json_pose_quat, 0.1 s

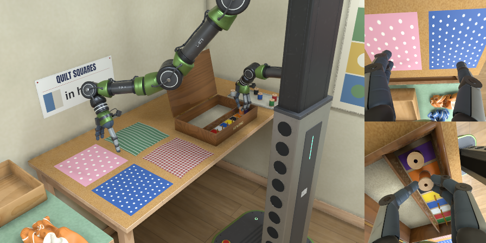R 359 -206 82, -4 6 -100, -98 17 5, 22, tips 0 -20 145, 12 19 146, -12 18 147. L 442 594 167, 0 0 -100, -100 0 0, 126, tips 0 75 145, 12 -74 147, -12 -74 147. Base. Camera -760 1213 965, 66 -58 -48, -67 -74 -4
{"right": {"position": [0.359, -0.206, 0.082], "rotation": [0.004, -0.641, 0.766, 0.038], "gripper": 0.022, "thumb": [0.000, -0.020, 0.145], "index": [0.012, 0.019, 0.146], "middle": [-0.012, 0.018, 0.147]}, "left": {"position": [0.442, 0.594, 0.167], "rotation": [0.001, 0.707, -0.707, 0.000], "gripper": 0.126, "thumb": [0.000, 0.075, 0.145], "index": [0.012, -0.074, 0.147], "middle": [-0.012, -0.074, 0.147]}, "base": [0.000, 0.000, 0.000]}

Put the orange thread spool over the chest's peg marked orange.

{"right": {"position": [0.358, -0.206, 0.075], "gripper": 0.007, "thumb": [0.000, -0.012, 0.142], "index": [0.012, 0.012, 0.144], "middle": [-0.012, 0.009, 0.144]}, "left": {"position": [0.442, 0.594, 0.168]}}
